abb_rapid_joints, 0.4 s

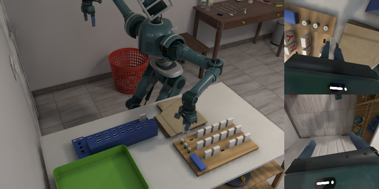R joints -16 135 41 95 -44 101 -148, 381 -293 417, 0 0 -100, 0 100 0, 110. L joints 84 102 -91 85 -88 84 -25, 288 641 104, 0 0 -100, -14 -99 0, 15. Torso joints 343. Base. Camera 1084 1366 1141, -45 -65 -61, -82 57 0
T_ROB_R: MoveAbsJ [-15.5,135.5,41.0,94.7,-44.3,100.6,-147.7], vmax, fine, tool0;
T_ROB_R: g_MoveTo 110.0;
T_ROB_L: MoveAbsJ [84.4,101.7,-90.5,85.4,-88.5,84.0,-24.7], vmax, fine, tool0;
T_ROB_L: g_MoveTo 15.0;
Set_torso [343.1];
Set_base [0.0,0.0,0.0];

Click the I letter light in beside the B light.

T_ROB_L: MoveAbsJ [84.0,95.0,-85.2,95.1,-89.5,88.9,-8.1], vmax, fine, tool0;
T_ROB_L: g_MoveTo 0.0;
Set_base [0.1,0.0,0.0];
